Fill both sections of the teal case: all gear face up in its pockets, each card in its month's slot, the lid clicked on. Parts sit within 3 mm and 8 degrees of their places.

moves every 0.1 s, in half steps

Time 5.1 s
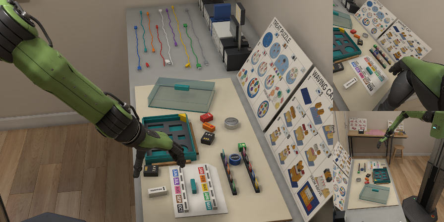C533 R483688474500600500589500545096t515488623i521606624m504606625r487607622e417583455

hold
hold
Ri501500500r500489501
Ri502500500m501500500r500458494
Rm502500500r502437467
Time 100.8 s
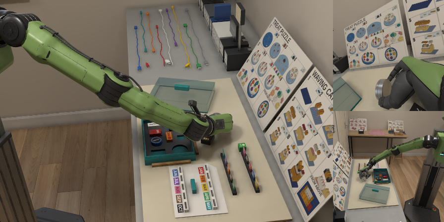C533 R533730584492558581599499510030t517515625i515575625m506545563r490543556e451668542

Rt500516497
Rt499514498i501487498
Rt500506499i501494499
R500502500t500499500i500501500
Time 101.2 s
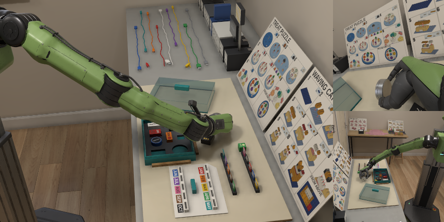C533 R533730584492558581599499510031t517515624i515576625m506545563r490543556e451668542

Rt501498500i500501500
Rt501497500i500502500
R500500498t500496500i500503500
Rt499494500i500508500m500499504r500499503
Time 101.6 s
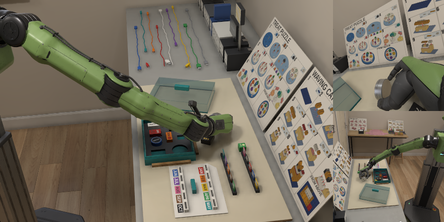C533 R533731584492558581600499510036t517511624i515579625m506545563r490543556e451668542

Rt498497500m500498507r500499505
Ri500504500m500498507r500499505
Rm500500506r500499505
Rm500501504r500499505
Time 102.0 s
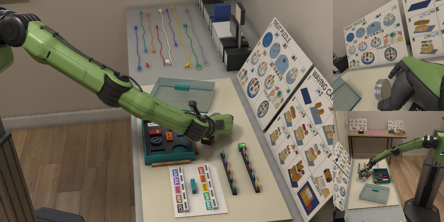C533 R533731584492558581600499510041t515508624i515585625m506543572r490541563e451668542

R500500502m500501503r500499504
hold
hold
hold
R500492500e500492500
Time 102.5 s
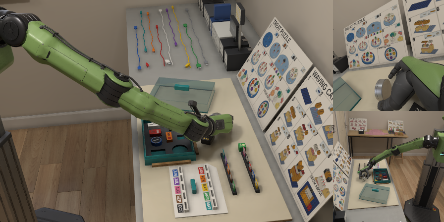C533 R533731584492558581600499510041t515508624i515585625m506544574r490540566e451668542

R500478500e500478500
R500462502e500464500
R498454501e500454498
R498454500e500454500
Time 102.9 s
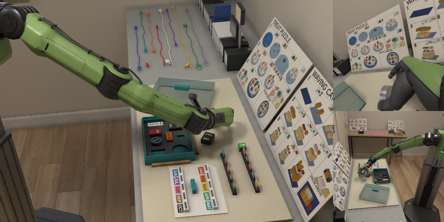C533 R533723584492558581599500510041t515508624i515585625m506544574r490540566e451661542

R498466500e498464500
R498484500e498482500
hold
hold
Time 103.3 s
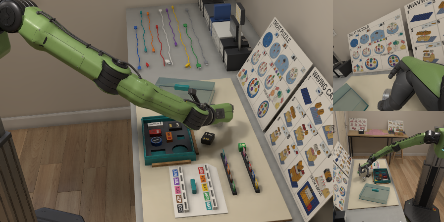C533 R533720584492558581600500510041t515508624i515585625m506544574r490540566e451657542

hold
hold
R515494508490500489500t500499500i500501500
R529492516481502479500
R536490521476502473500
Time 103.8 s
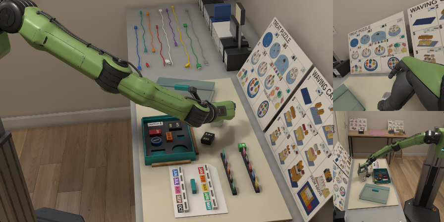C533 R536719585497563577599493510042t515508624i515586625m506544574r490540566e451656542

R536490521474502473500
R534488521473502475500
R532488519473504475500
R531490518473504477500
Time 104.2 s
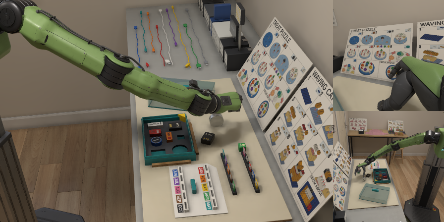C533 R544717589511576564597477511042t515507624i515586625m506544574r490540566e453653543

R529490516473506477500
R527492515472506479500
R525492515472508479500
R521494516472508481500
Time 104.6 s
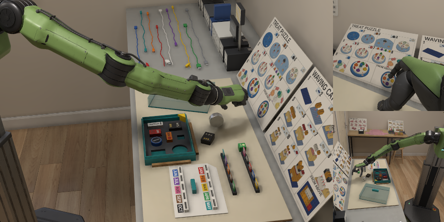C533 R551716591526585546592464513042t515507624i515586625m506544574r490540566e454652544

R517496515471510482500
R513500514469510484500
R510498511469512486500
R506498510468514488500
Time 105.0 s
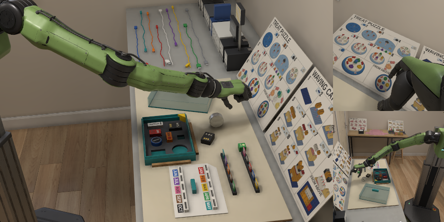C533 R554716593539589525589457515042t515507624i515586625m506544574r490540566e454653547

R502498509469514492500
R497500505468514494500
R493500504468516498500
R489500503467516500500
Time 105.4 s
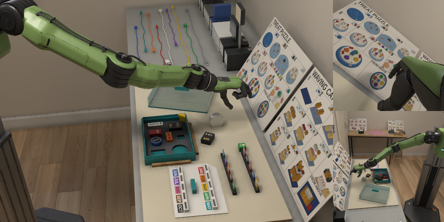C533 R554716593544590499588456516042t515507624i515586625m506544574r490540566e454656550

R485500502468516504500
R480502499469516507500
R474502498470516511500
R470506497469516515500
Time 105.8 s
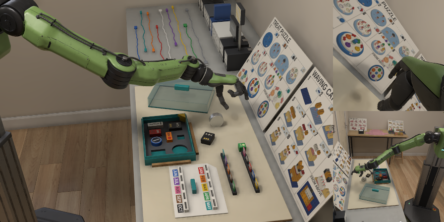C533 R550716592539589474592464514042t515507624i515586625m506544574r490540566e453660556

R466506497471514517500
R464508497472512520500
R460508494474512520500
R458510494476512523500
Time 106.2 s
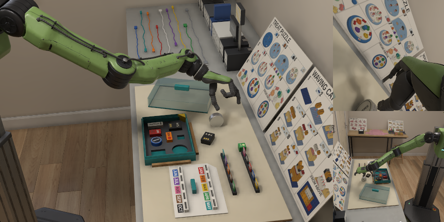C533 R542718591523586454597480511042t515507624i515586625m506544574r490540566e452663562

R458510494475510525500
R462510497480508522500
R470508497485504517500
R482504498491502510500
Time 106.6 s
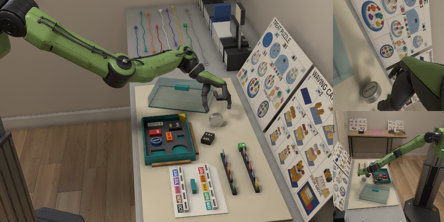C533 R533720589508580441600496508042t515507624i515586625m506544574r490540566e451666567

R493502496497502505500
hold
R500500500
hold
hold
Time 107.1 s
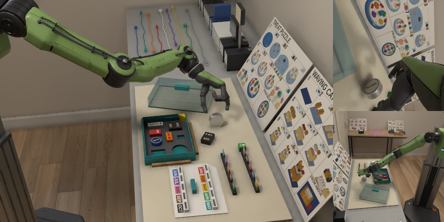C533 R532720589505579440600499507042t515507624i515586625m506544574r490540566e451666568

R500516500502500500500
R500532498506500501500
R500538498505500503500
R500534500505500503500
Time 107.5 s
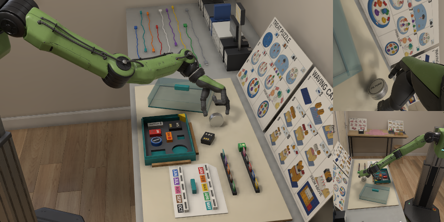C533 R532725589504581442600500507042t515507624i515586625m506544574r490540566e450667569

R500528500506500501500
R500520500
R500514500502498500500
R498510500
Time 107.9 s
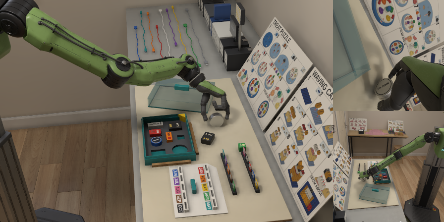C533 R532730589503583444600501507042t515507624i515586625m506544574r490540566e450668570

R498506500
R500504500
hold
R500500500500500500500
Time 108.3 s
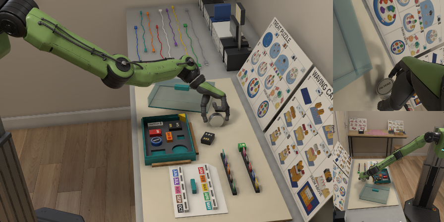C533 R532731589504583444600501508042t515507624i515586625m506544574r490540566e449668571

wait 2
Rt500505500i500495500
hold
Ri500495500
Rt500504500i500495500
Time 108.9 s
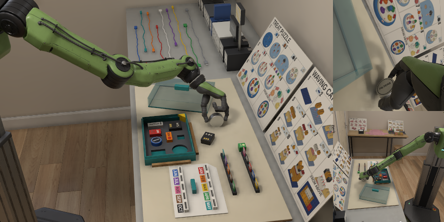C533 R532731589504583444600501508035t515512624i515580625m506544574r490540566e449668570

Ri500495500
Rt500503500i500495500
Rt500499500i500499500
Rt500505499i500495499r500500499
Rt501511499i501490499m500500497r500500497
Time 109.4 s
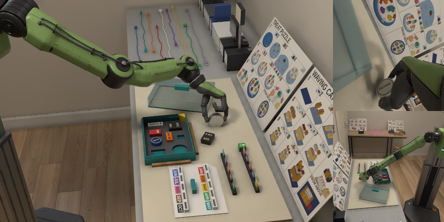C533 R532731589504583444600501508032t515513624i515577625m506544574r490540566e449668570

Rt501515498i502486498
Ri501487498m500500497r500500497
Rt500516498i501485497m500500497r500500497
Rm500500497r500500497
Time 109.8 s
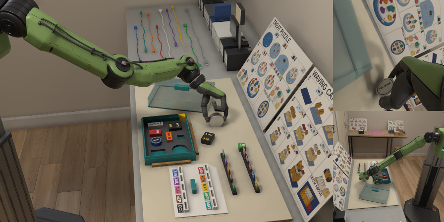C533 R532731589504583444600501507030t515515624i515576625m506544570r490541562e449668570

Rm500500497r500500497
Rm500500497r500501497
R502494500503502497500
R506484501507502487500m500500497r500501498
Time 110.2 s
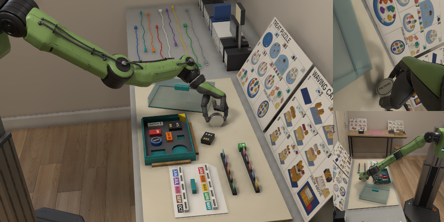C533 R533731589504583445600500507030t515515624i515576625m506544566r490541558e449668570

R514482501513502481500
R523486500520500476500
R529492501527498476500m500501498r500501499
R528494505529494476500
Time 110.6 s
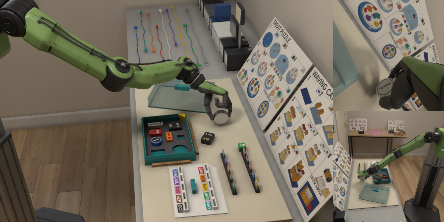C533 R537728589517588456598483506030t515515624i515576625m506544563r490542557e450667563

R528496505530490479500
R527498507532488481500
R526498504533488486500
R522498502532488487500
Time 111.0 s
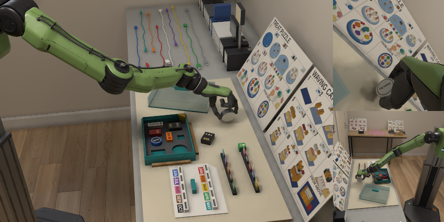C533 R544728591532592479595469507030t515515624i515576625m506545562r490543556e450665556

R518498501533488490500
R516496500534486494500
R513496499536486497500
R509496498535486501500
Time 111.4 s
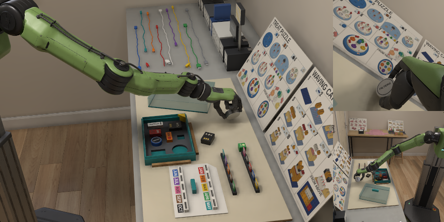C533 R548727592538592505592462508030t515515624i515576625m506545562r490543556e451661550

R503496495534488504500
R501494496533488506500
R500492494535488509500
R495492495534488511500
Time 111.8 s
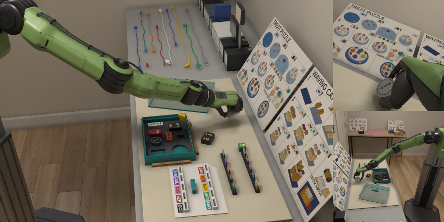C533 R548726593532589531593464507030t515515624i515576625m506545562r490543556e451659546

R492490492534490513500
R487488493531490514500
R486488490531490516500
R485488488531492518500
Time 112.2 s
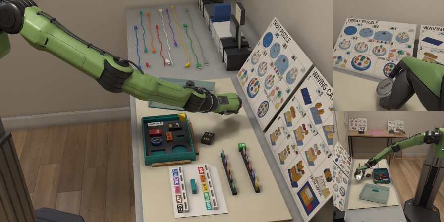C533 R545724592521582554596472506030t515515624i515576625m506545562r490543556e452657544

R480486489531492518500
R478484488530492520500
R478482488530492520500
R476482488530494522500
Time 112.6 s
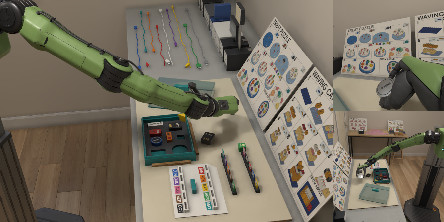C533 R541720590506570571599485507030t515515624i515576625m506545562r490543556e452656543

R474482487529494524500
R473482485527494523500t502516498
R475482485526494521500
R478486490520496518500
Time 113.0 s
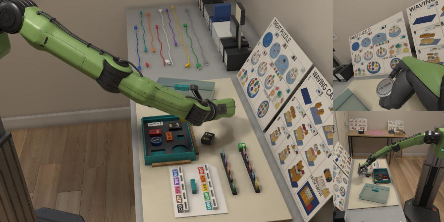C533 R535716587493554584600499509030t515515624i515576625m506545562r490543556e451656543

R485490494513498514500
R491494496506498508500
hold
hold
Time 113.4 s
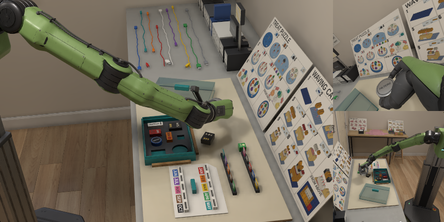C533 R533714586488548587599505511030t515515624i515576625m506545562r490543556e451657543

hold
R500504502
R500518502e500518500
R500534500e500536500
R500546500e500548500
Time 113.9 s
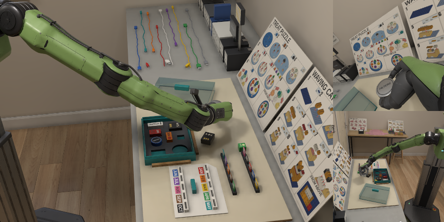C533 R532718587488548587599505511030t515515624i515576625m506545562r490543556e451660543

R502546500e500546500
R500538500e500540500
R500520500e500524500
hold
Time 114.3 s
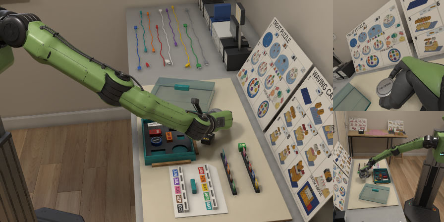C533 R533726587488548587599505511030t515515624i515576625m506545562r490543556e451668543

hold
hold
hold
R500506502494500499500
